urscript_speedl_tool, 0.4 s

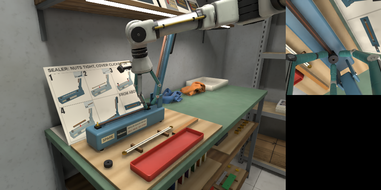R 19 239 696, 14 98 15, 32 -19 93, 30, tips 0 -21 199, 19 11 200, -18 11 199. Camera 342, 0 28 96, 100 0 0

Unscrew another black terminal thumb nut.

speedl(in_tool([0.000, 0.000, 0.001, 0.00, -0.01, -0.07]), a=5)
rq_move(244)
set_thumb([0.000, 0.015, 0.000])
set_index([-0.015, -0.011, 0.001])
set_middle([0.012, -0.007, 0.000])
